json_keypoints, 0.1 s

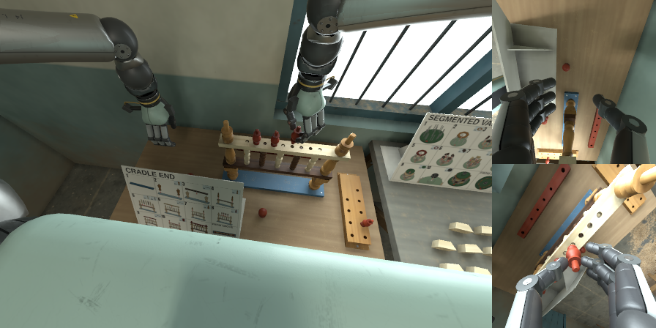R 501 -91 1112, -5 -5 -100, -71 -70 7, 17, tips 0 -17 144, 23 27 146, 0 18 146, -23 27 147. L 500 330 1023, 0 -1 -100, 100 1 0, 59, tips 0 39 145, 23 -36 147, 0 -37 146, -23 -37 147. Base. Head 8 60. Camera 122 10 1542, 49 7 -87, 14 -99 0
{"right": {"points": [507.4, -85.0, 1231.3, 514.7, -77.7, 1110.3, 488.2, -104.0, 1112.9], "thumb": [0.0, -17.3, 144.3], "index": [23.0, 26.8, 146.5], "middle": [0.0, 17.8, 146.1], "ring": [-23.0, 26.8, 146.6]}, "left": {"points": [499.9, 331.1, 1142.7, 539.0, 330.6, 1022.6, 460.5, 330.1, 1022.7], "thumb": [0.0, 39.2, 144.7], "index": [23.0, -36.3, 146.8], "middle": [0.0, -37.0, 146.2], "ring": [-23.0, -36.5, 146.8]}, "base": [0.0, 0.0, 0.000], "head": [0.136, 1.048]}

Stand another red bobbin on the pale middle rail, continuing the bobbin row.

{"right": {"points": [507.8, -84.8, 1226.6, 508.9, -82.9, 1106.1, 492.7, -98.9, 1107.8], "thumb": [0.0, -11.7, 142.2], "index": [23.0, 26.9, 146.7], "middle": [0.0, 10.6, 143.8], "ring": [-23.0, 27.0, 146.8]}, "left": {"points": [499.9, 331.3, 1142.6, 538.9, 330.8, 1022.6, 460.7, 330.3, 1022.7], "thumb": [0.0, 38.7, 144.7], "index": [23.0, -36.6, 146.9], "middle": [0.0, -37.1, 146.2]}, "base": [0.1, 0.0, 0.000]}
